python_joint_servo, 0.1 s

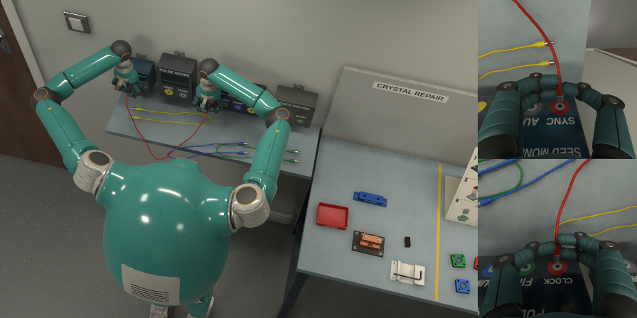R joints 95 30 -66 81 88 -96 -21, 485 5 87, 0 1 -100, -2 100 1, 2, tips 0 -11 129, 12 7 130, -12 10 130. L joints 73 70 -50 97 88 -97 -54, 487 310 87, 3 0 -100, 10 100 0, 3, tips 0 14 130, 12 -6 131, -12 -7 131. Torso joints 478. Base. Camera -660 -280 1650, 52 7 -85, 22 -97 6
right.servo_j([1.661, 0.518, -1.153, 1.408, 1.541, -1.669, -0.363])
right.gripper.move(0.002)
right.move_thumb(0.000, -0.011, 0.129)
right.move_index(0.012, 0.007, 0.130)
right.move_middle(-0.012, 0.010, 0.130)
left.servo_j([1.273, 1.225, -0.880, 1.687, 1.542, -1.695, -0.941])
left.gripper.move(0.003)
left.move_thumb(0.000, 0.014, 0.130)
left.move_index(0.012, -0.006, 0.131)
left.move_middle(-0.012, -0.007, 0.131)
torso.move(0.478)
base.move(0.000, 0.000, 0.000)

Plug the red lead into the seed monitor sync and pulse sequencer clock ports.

right.servo_j([1.664, 0.512, -1.154, 1.381, 1.538, -1.668, -0.384])
right.gripper.move(0.000)
right.move_thumb(0.000, 0.011, 0.111)
right.move_index(0.012, -0.011, 0.117)
right.move_middle(-0.012, -0.010, 0.117)
left.servo_j([1.282, 1.210, -0.884, 1.659, 1.535, -1.698, -0.955])
left.gripper.move(0.000)
left.move_thumb(0.000, -0.011, 0.111)
left.move_index(0.012, 0.015, 0.116)
left.move_middle(-0.012, 0.015, 0.116)
